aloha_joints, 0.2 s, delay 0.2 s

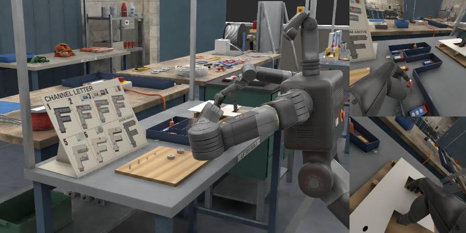R joints 69 74 -56 108 65 -68 34, 515 -382 36, 0 0 -100, 100 -1 0, 83, tips 15 -2 124, 21 96 125, 4 96 125, -12 97 122, -28 98 106. L joints 77 58 -79 132 46 -48 95, 433 63 27, -4 -64 -76, -100 6 0, 5, tips 15 -33 124, 16 -60 125, 7 -45 63, -10 -43 56, -22 -42 51. Torso joints 211. Base. Camera -293 1635 566, 46 -85 -25, -88 -48 1
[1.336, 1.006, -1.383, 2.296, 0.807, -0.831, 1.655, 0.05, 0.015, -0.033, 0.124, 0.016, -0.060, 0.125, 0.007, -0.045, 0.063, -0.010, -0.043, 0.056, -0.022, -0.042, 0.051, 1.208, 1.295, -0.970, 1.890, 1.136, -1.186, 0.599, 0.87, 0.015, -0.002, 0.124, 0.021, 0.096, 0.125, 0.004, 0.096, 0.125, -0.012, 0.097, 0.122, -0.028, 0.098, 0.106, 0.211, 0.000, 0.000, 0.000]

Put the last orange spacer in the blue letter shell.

[1.335, 1.006, -1.383, 2.296, 0.807, -0.831, 1.655, 0.10, 0.015, -0.030, 0.124, 0.015, -0.063, 0.126, 0.007, -0.045, 0.063, -0.010, -0.043, 0.056, -0.021, -0.041, 0.052, 1.208, 1.295, -0.970, 1.890, 1.137, -1.186, 0.599, 0.68, 0.015, 0.008, 0.124, 0.021, 0.087, 0.125, 0.004, 0.087, 0.125, -0.012, 0.088, 0.122, -0.028, 0.089, 0.109, 0.211, 0.000, 0.000, 0.000]
